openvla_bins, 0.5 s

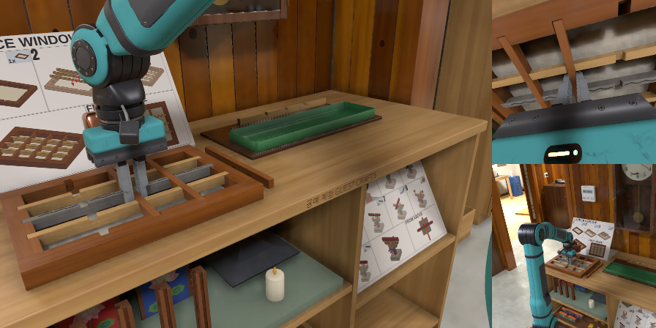R -178 52 620, 4 92 39, -81 26 -53, 11. Camera 307, -4 -92 -39

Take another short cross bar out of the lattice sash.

133 99 121 128 128 128 0
